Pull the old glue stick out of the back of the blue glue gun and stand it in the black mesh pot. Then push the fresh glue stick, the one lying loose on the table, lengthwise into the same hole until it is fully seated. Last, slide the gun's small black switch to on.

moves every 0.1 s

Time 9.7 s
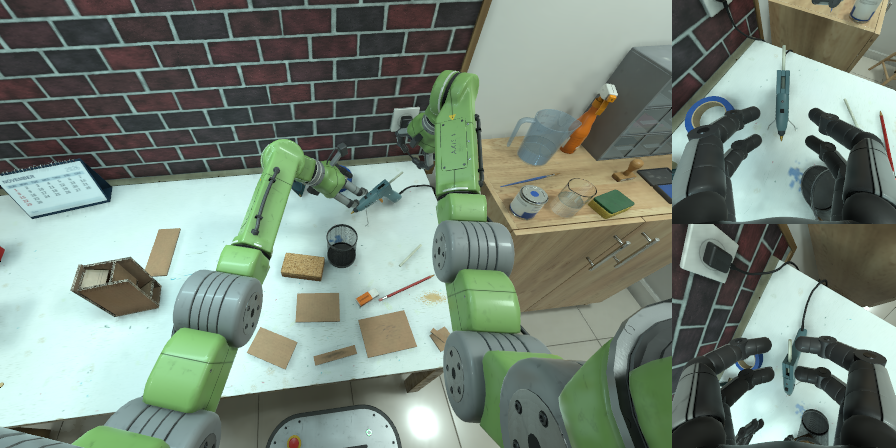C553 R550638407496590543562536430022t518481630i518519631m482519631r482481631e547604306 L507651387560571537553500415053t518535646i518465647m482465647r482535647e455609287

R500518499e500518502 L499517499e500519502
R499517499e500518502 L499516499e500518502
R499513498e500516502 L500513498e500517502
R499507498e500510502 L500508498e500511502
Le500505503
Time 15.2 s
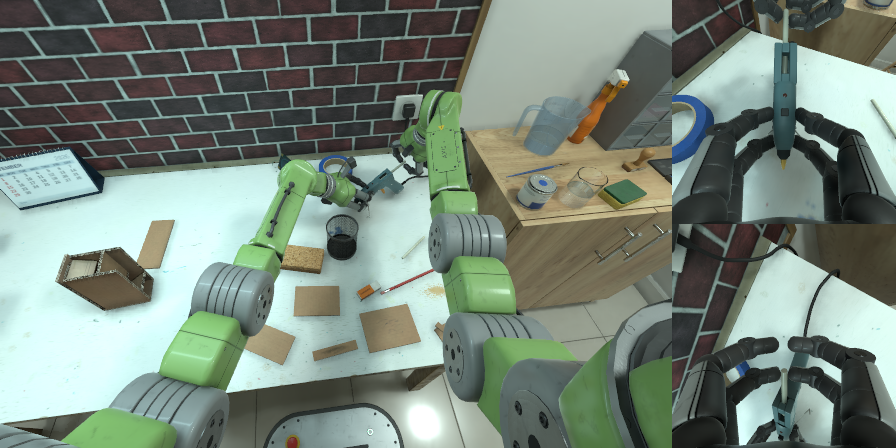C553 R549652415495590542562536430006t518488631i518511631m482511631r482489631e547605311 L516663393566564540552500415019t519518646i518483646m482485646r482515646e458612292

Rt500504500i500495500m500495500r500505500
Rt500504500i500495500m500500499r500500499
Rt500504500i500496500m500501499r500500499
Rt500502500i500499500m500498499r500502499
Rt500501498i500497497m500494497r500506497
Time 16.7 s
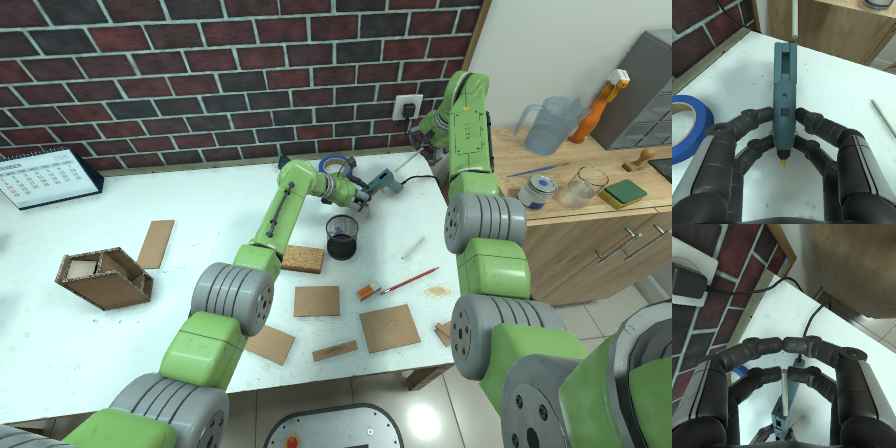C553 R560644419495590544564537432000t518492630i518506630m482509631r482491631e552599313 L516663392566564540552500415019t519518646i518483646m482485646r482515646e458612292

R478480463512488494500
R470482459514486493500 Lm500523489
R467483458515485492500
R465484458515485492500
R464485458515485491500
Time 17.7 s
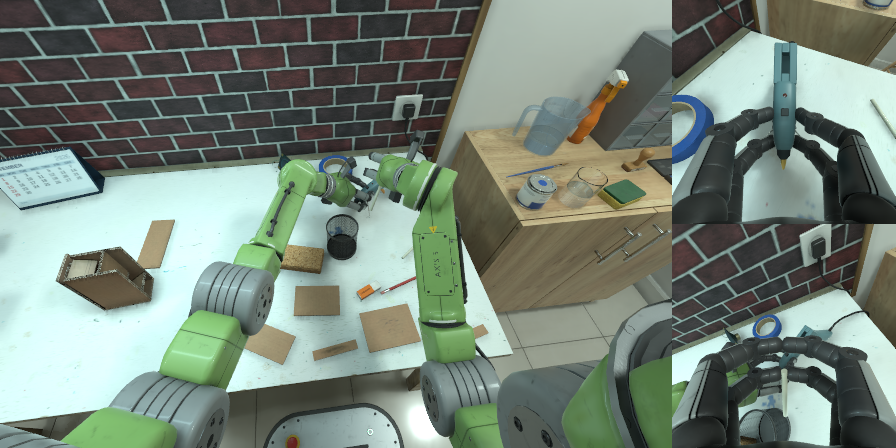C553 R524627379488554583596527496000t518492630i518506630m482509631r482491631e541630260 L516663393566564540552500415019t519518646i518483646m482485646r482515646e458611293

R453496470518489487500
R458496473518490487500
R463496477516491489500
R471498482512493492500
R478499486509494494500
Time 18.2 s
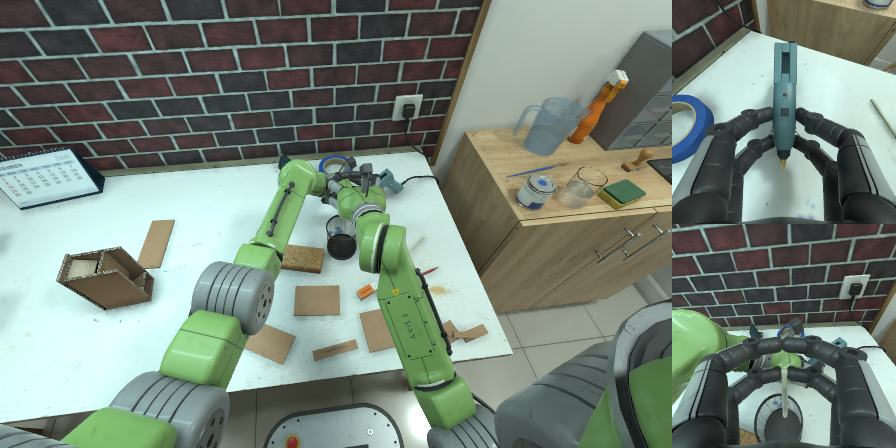C553 R503624367483531593599504517000t518492630i518506630m482509631r482491631e543636245 L516663393566564540552500415019t519518646i518483646m482485646r482515646e458611293

R487499492
hold
hold
hold
R500512498
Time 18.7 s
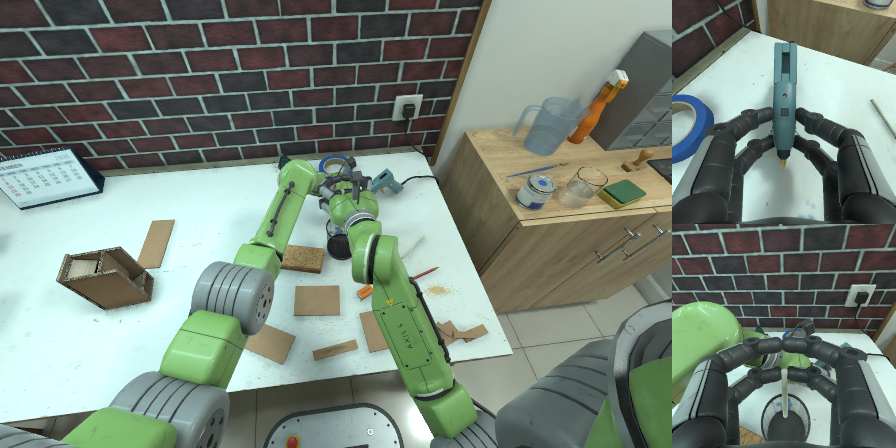C553 R499624365481528594598501520000t518492630i518506630m482509631r482491631e544636243 L516663393566564540552500415019t519518646i518483646m482485646r482515646e458611293

R500525497
R499534496
R499538496
R499538496501500499500
R500533497
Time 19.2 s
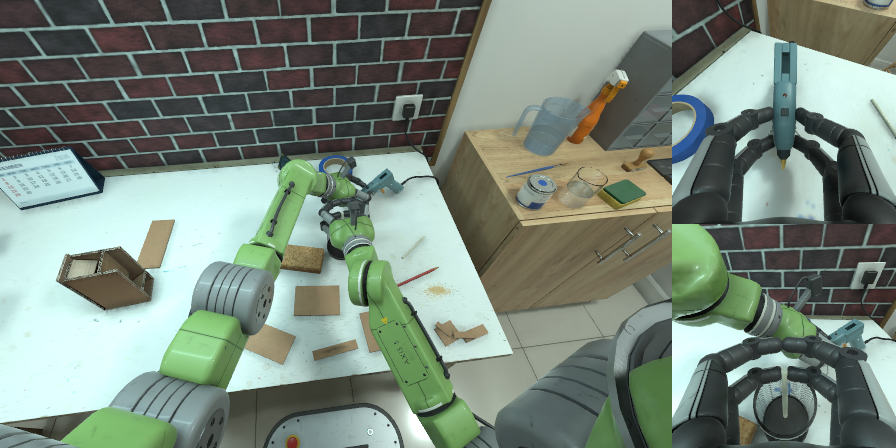C553 R499642364481528594598500520000t518492630i518506630m482509631r482491631e547640238 L516663393566564540552500415019t519518646i518483646m482485646r482515646e458611293

R500525497500500500500
R500517498
R499508498
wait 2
Lt500482492m500522490
hold
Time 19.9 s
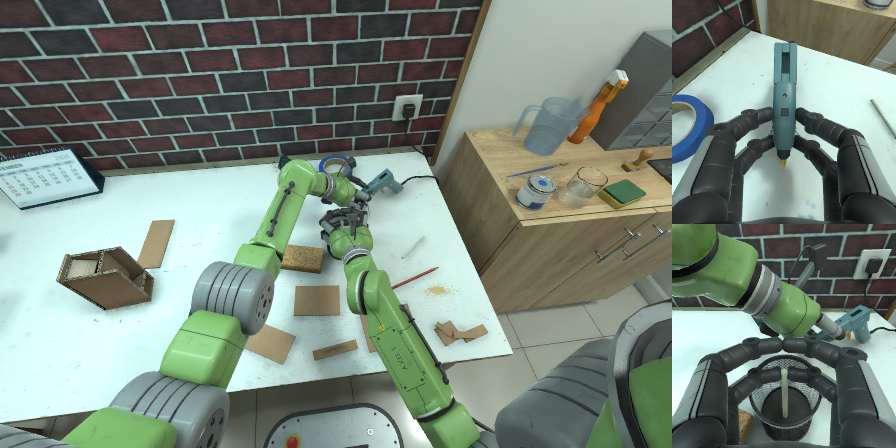C553 R499650363481528594598500520000t518492630i518506630m482509631r482491631e547641237 L516663393566564540552500415019t519518646i518482646m482485646r482515646e458611293

Rt500498500i500501500m500499499r500501499
Rt500494500i500507500m500504499r500496499
Rt500492501i500511501m500507500r500493500
Rt500493501m500507500r500493500
Rt500496500
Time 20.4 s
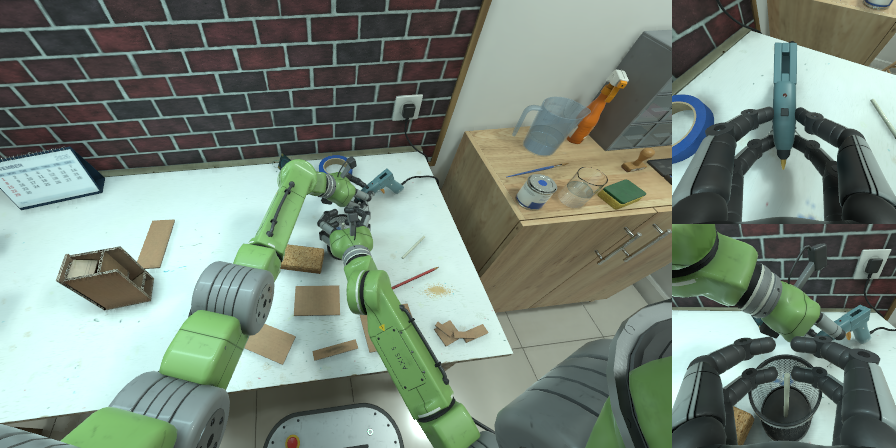C553 R499650363481528594598500520015t518484631i518515631m482516631r482484631e547641237 L516663393566564540552500415019t519518646i518482646m482485646r482515646e458611293

Rm500502500
hold
hold
hold
R500498499499500500500
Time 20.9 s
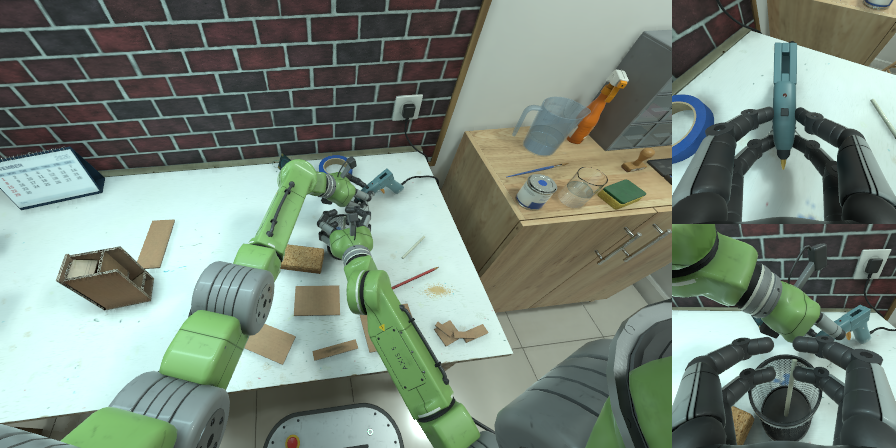C553 R499650363481528594598500520018t518483630i518517631m482517631r482483631e547641237 L516663393566564540552500415019t519518646i518482646m482485646r482515646e458611293

R504493500496501502500
R509487500492503504500
R513485499487505505500
R516487499483507506500
R518491500480509507500
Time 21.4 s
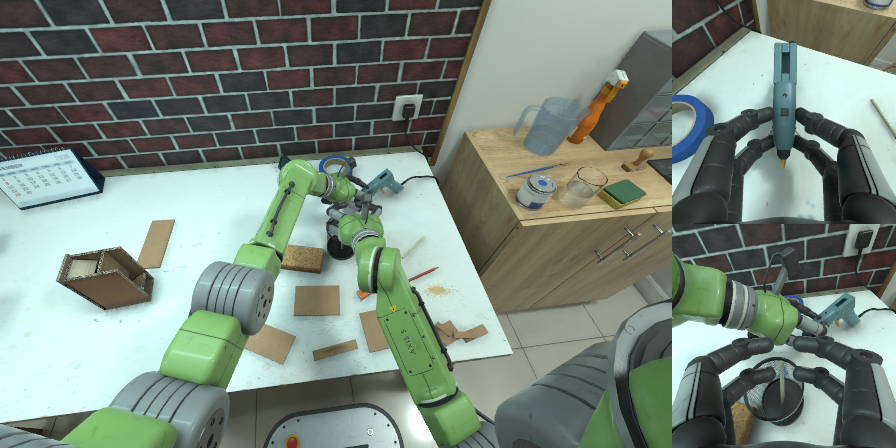C553 R506645363485547587599512510018t518483630i518517631m482517631r482483631e545638240 L516663393566564540552500415019t519518646i518482646m482485646r482515646e458611293

R521494501478511507500
R522496500476513508500
R523498500475513508500
R523498500476513507500
R523498500476513507500
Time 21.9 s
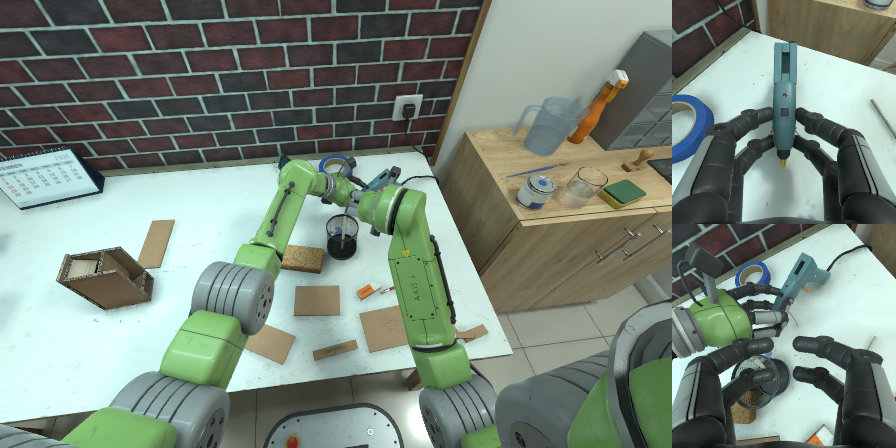C553 R519644363493578562595525479018t518483630i518517631m482517631r482483631e540630255 L516663393566564540552500415019t519518646i518482646m482485646r482515646e458611293

R525501500476513507500
R528506501476514506500
R533514501477515505500
R538522500478515503500
R540529500480514501500
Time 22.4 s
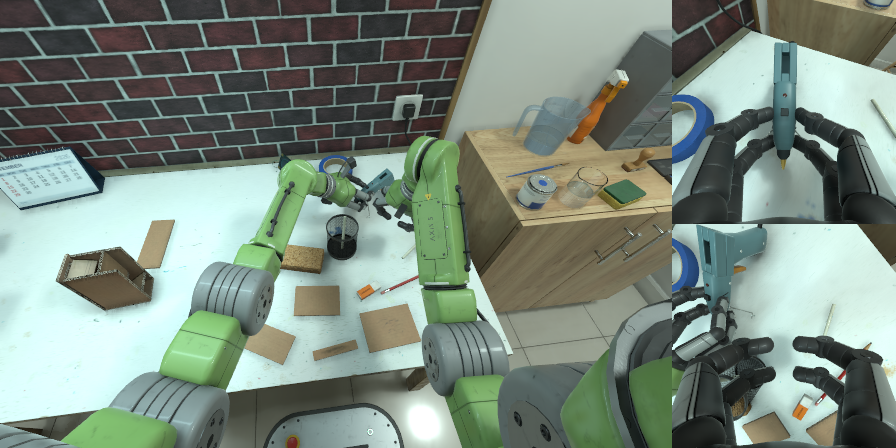C553 R537652363496597526582518446018t518483630i518517631m482517631r482483631e541620273 L516663393566564540552500415019t519518646i518482646m482485646r482515646e458612293

R539532500483513500500
R536531499485511499500
R531526499487509498500e509491520 Le500500502
R524520500490507498500
R517515500493506499500
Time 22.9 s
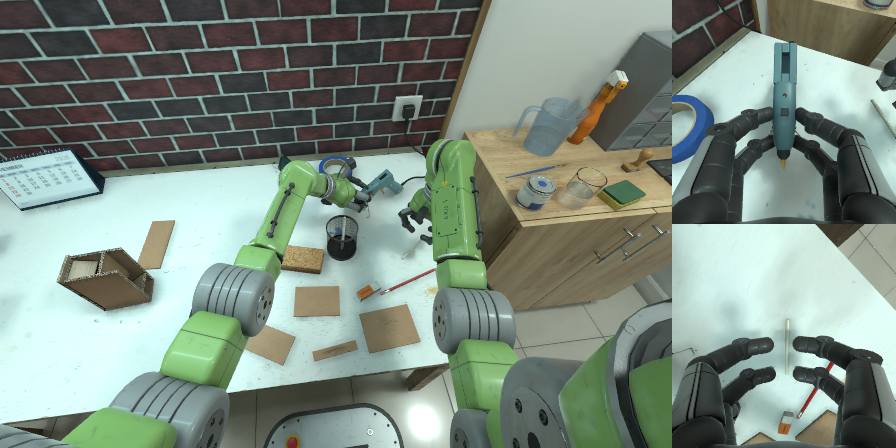C553 R552667362500600503572502430018t518483630i518517631m482517631r482483631e546617284 L516664393566564540552500415019t519518646i518482646m482485646r482515646e458612293

R509508499
hold
hold
hold
hold
hold
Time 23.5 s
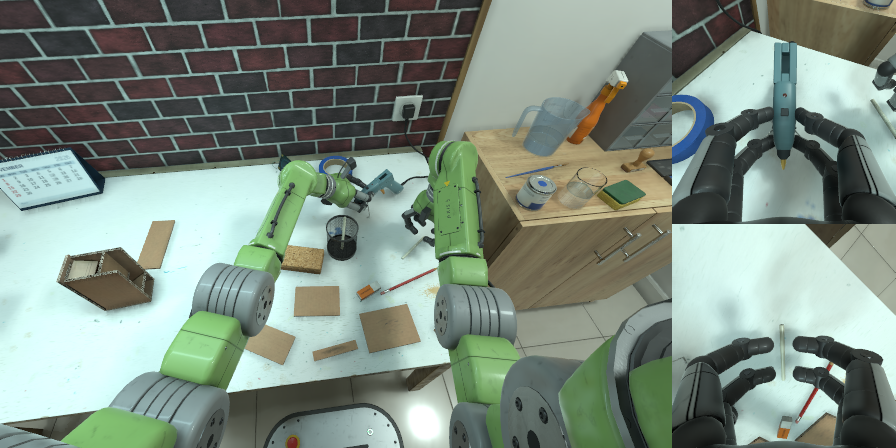C553 R555669362500600500570500428018t518483630i518517631m482517631r482483631e547617286 L516664393566564540552500415019t519518646i518482646m482485646r482515646e458612293

R498510499
R498521499500499500500
R498524499 Lt500481492m501522491r501476489
R498521500500499500500
R499515499
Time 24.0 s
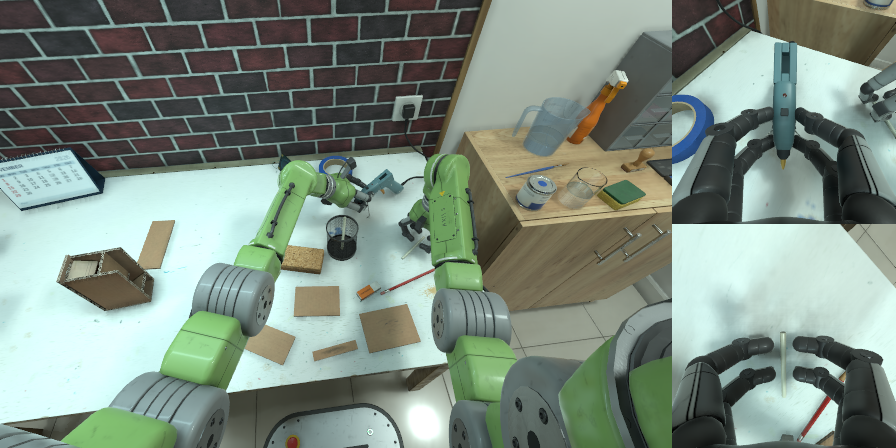C553 R554679363500600499571500429018t518483630i518517631m482517631r482483631e547621286 L516664393565564540552500415019t519517646i518482646m482485646r482515646e458612293

R500510499
R500505499
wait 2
Ri500501500
hold
Rt500505500i500496500m500496500r500504500
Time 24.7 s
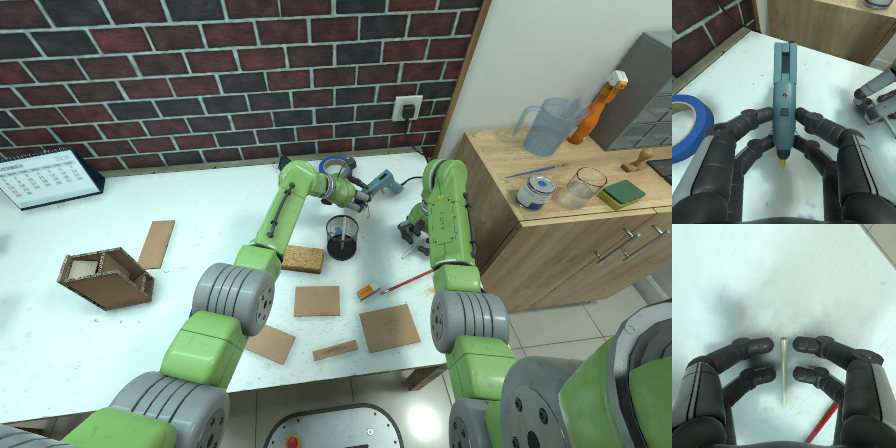C553 R554681363500600500571500429018t518483630i518517630m482517630r482483630e547622286 L516664393565564540552500415019t519517646i518482646m482485646r482515646e458612293

Rm500495500r500505500
Ri500495500m500495500r500505500
Rt500503500i500495500m500495500r500505500
Rt500503500i500495500m500495500r500505500
Rt500503500i500495500m500495500r500505500
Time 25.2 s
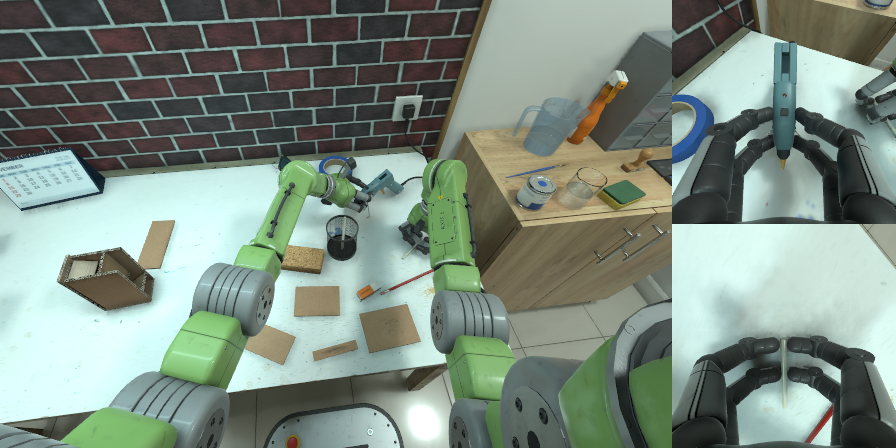C553 R554681363500600500571500429005t518489630i518510630m482510630r482490630e547622286 L516664393565564540552500415019t519517646i518482646m482485646r482515646e458612293

Rt500503500i500495500m500495500r500502500
Rt500500499i500499499m500499499
Rt500502498i500496497m500495497r500505497
R499501498
hold
Rm500496498
hold
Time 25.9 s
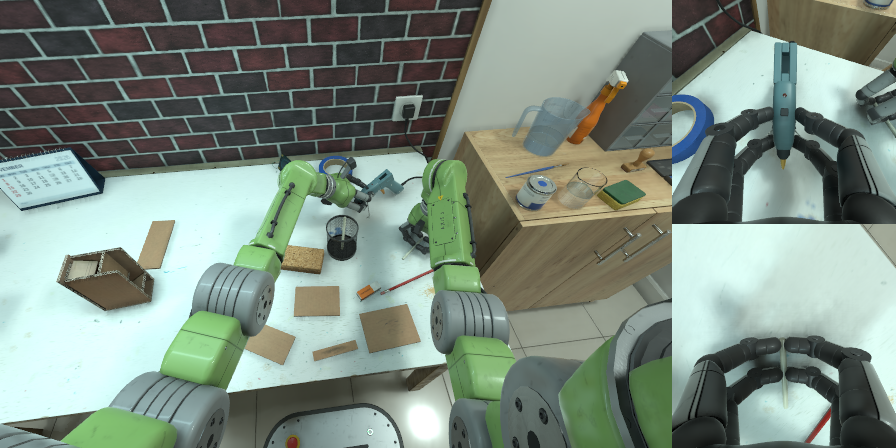C553 R554681363500600500571500429002t518490630i518508630m482509630r482491630e547622286 L516664393565564540552500415019t519517646i518482646m482485646r482515646e458612293

hold
R500494500501500500500
R500487502502500500500
R500479507504501500500
R501474513506501500500
R503471521508501500500
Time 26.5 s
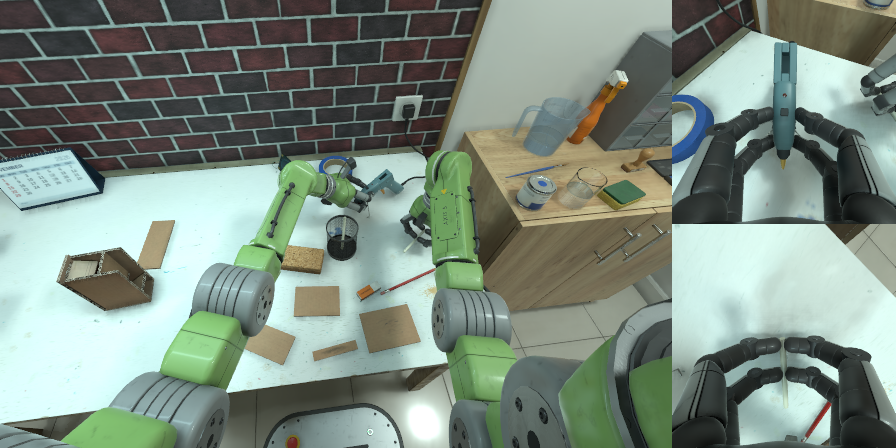C553 R555674366500600505570504429002t518490630i518508630m482509630r482491630e547620286 L516664393565564540552500415019t519517646i518482646m482485647r482515646e458612293

R504469528510501500500 Lt499481491i501526488m501522490r501477489
R504469533512502500500
R504470536513502501500
R504471537514502501500
R503472538515502501500
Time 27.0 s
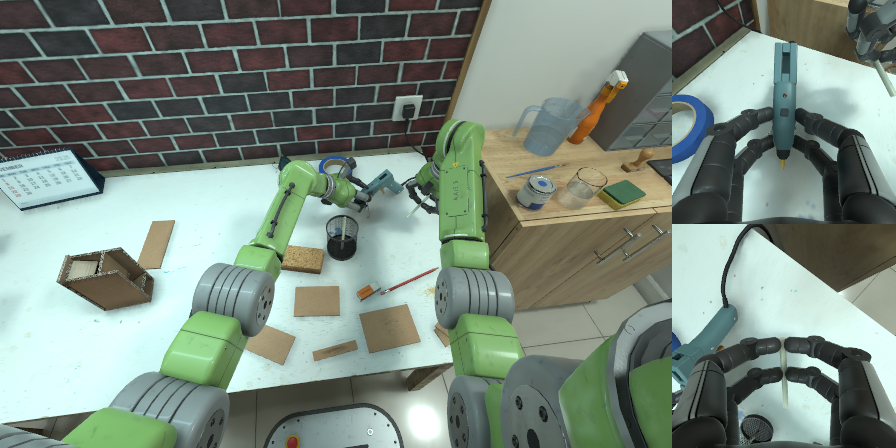C553 R557658385499596526568520429002t518490630i518508630m482509630r482491630e549616294 L516664393565564540552500415019t518517646i518482646m482485646r482515646e458612293

R501474539516503501500
R500476540517503501500
R498479540518502501500
R496483538518502501500
R493488533516502501500
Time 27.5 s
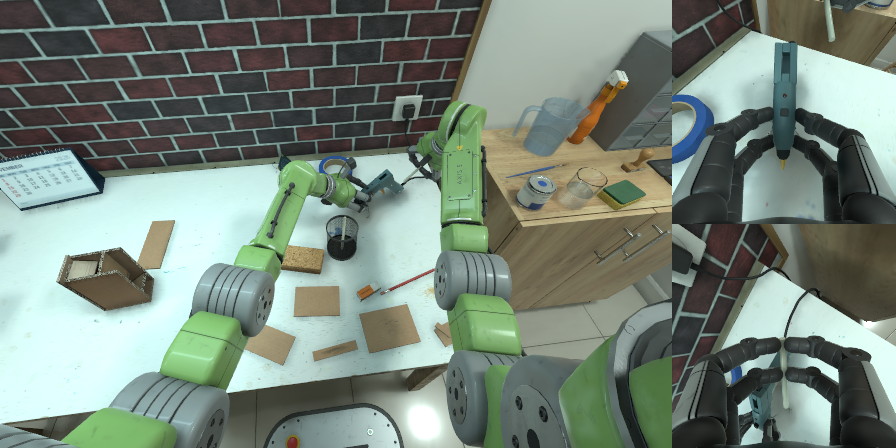C553 R558646408500584554564541436002t518490630i518508630m482509630r482491630e549615300 L516664393565564540552500415019t518517646i518482646m482485646r482515646e458612292

R490493526513502501500
R488500514508501501500
R489506504504500501500
R493506499502500500500
Ri500497499
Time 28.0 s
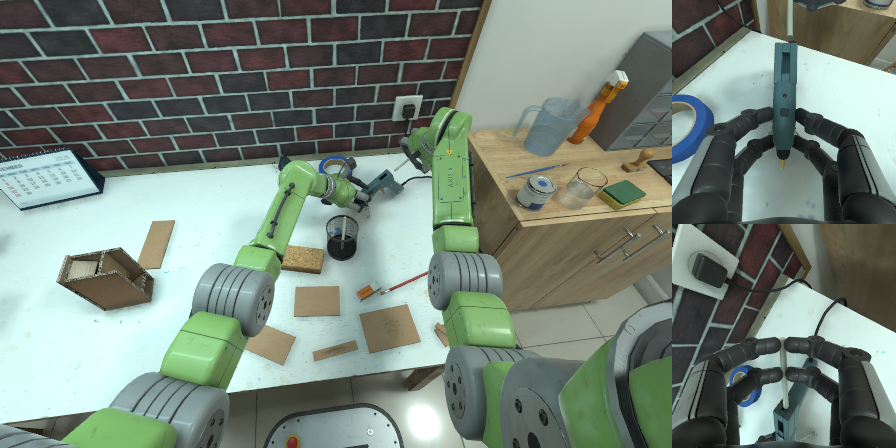C553 R553646416499577564563550440002t518490630i518508630m482509630r482491630e547617301 L516664393565564540552500415019t518517646i518482646m482485646r482515646e458612292

hold
R499499499
hold
R497501497500501500500
R495504496500503500500
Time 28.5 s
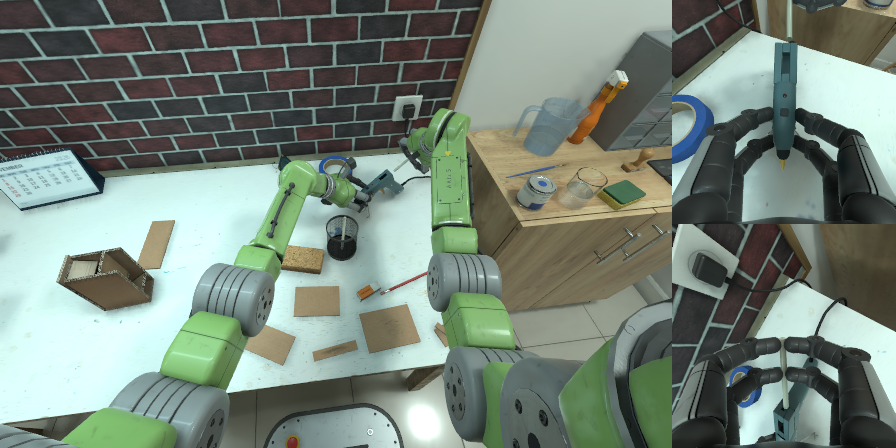C553 R553647415500577564562550440002t518490630i518508630m482509630r482491630e547618300 L516664393565564540552500415019t518517646i518482646m482485646r482515646e458612292

R494504497
R496502498r500505497
R497501498
hold
R498500499m500495497
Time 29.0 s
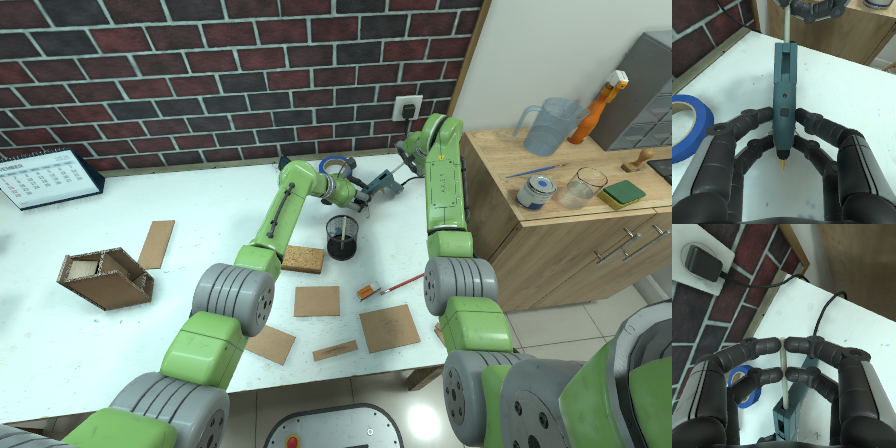C553 R551649415501577564561550439001t518490630i518508630m482509630r482491630e546619299 L516664393565564540552500415019t518517646i518482646m482485646r482515646e458612292

R498500498
R497500498
R497500497
hold
hold
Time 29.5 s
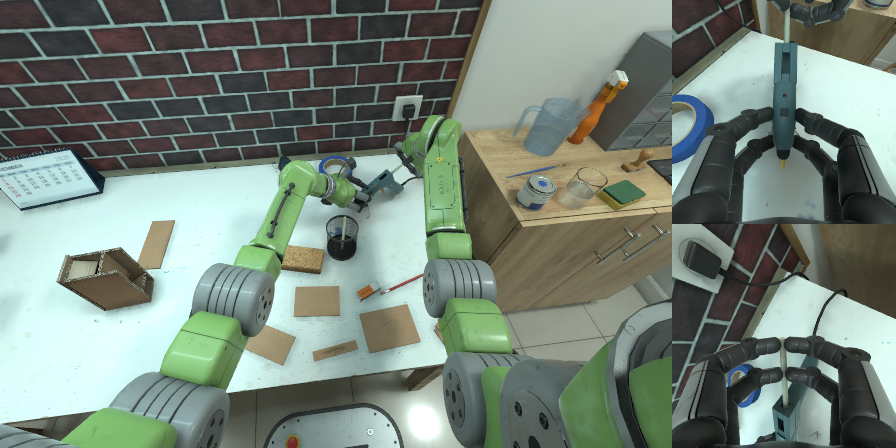C553 R550649414501577564561550439001t518490630i518508630m482508630r482491630e546619299 L516664393565564540552500415019t518517646i518482646m482485646r482515646e458612292

hold
R496500497i500497498
R492503494
R488505491
R486505490
R486505490r500505498
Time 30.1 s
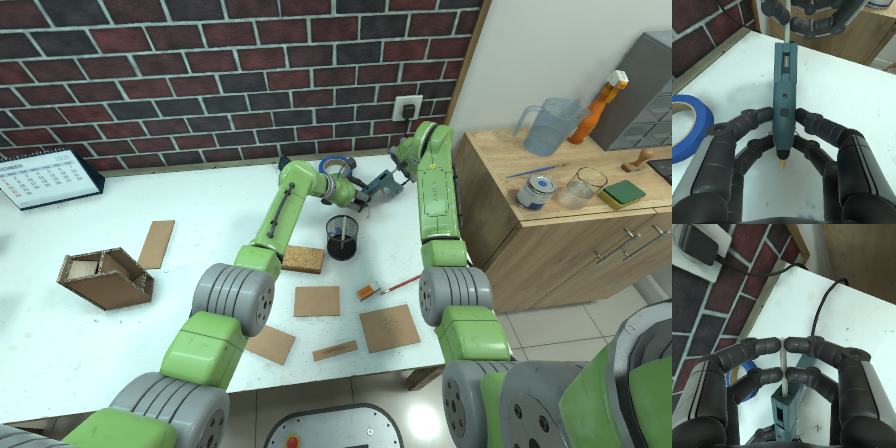C553 R546651411501577564561550439001t518490630i518508630m482508630r482491630e544622296 L516664393565564540552500415019t518517646i518482646m482485646r482515646e458612292

R488505492
R491503494500500501500
R494502495
R496501497
Lt500480490i500528487m500525488r500476489
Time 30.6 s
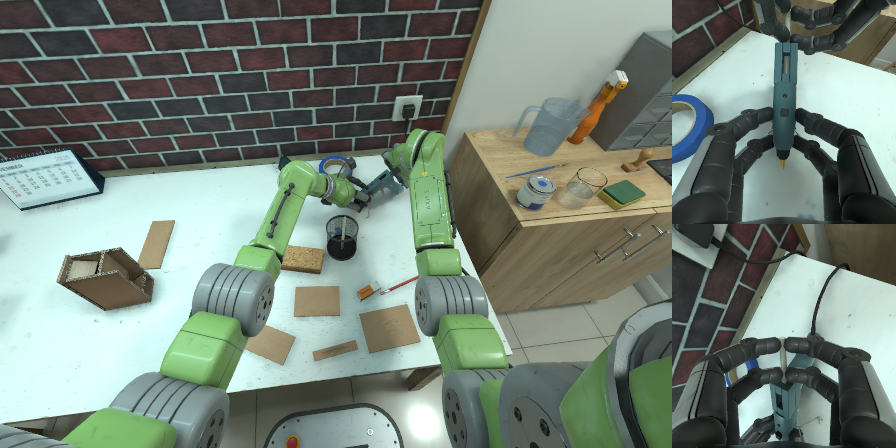C553 R542653409501577564561551439001t518490630i518508630m482508630r482491630e542624294 L516664393565564540552500415019t518517646i518482646m482485646r482515646e458612293

Ri500496498r500506497 Lt500478489i500531485m500528486r500473487
Rm500494497 Lt500475487i500534482m500531484r500470484
Rm500495497r500505497 Lt500474487i500535481m500532483r500468483
R499500499t500501499i500499499m500498499r500502499
R500499499t500499500i500501500m500501500r500499500
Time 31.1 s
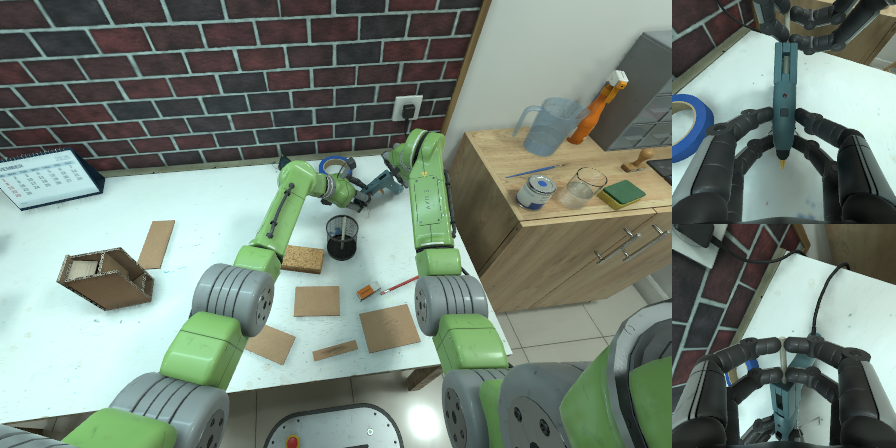C553 R542653409501577564561551439001t518490630i518508630m482508630r482491630e542624294 L516664393565564540552500415019t518517645i518482646m482485646r482515646e458612293

Rt500498500i500502500m500502500
Rt500497500i500502500m500502500r500498500 Lt500480491i500528487m500525489r500477490
Rt500497500i500503500m500503500r500497500 Lt500482491i500526488m500523489r500479490
R500498498t500495500i500507500m500506500r500494500 Lr500478490
R499492493t500495500i500507500m500507500r500493500
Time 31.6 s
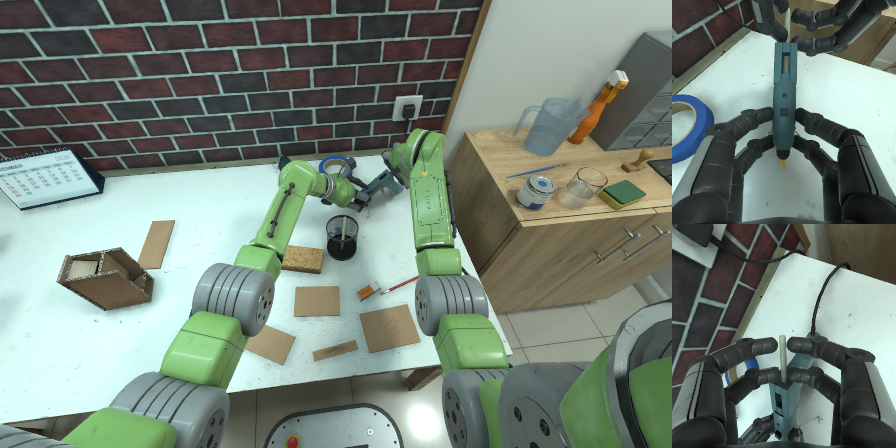C553 R542653409501577564561550439010t518486630i518512630m482512630r482487630e542624294 L516664393565564540552500415019t518517645i518482646m482485646r482515646e458612293

R498486489500498500500t500496501i500506501
R494485487498492500500m500503501
R490487487495487499500
R487491489493482500500
R485493492492479500500
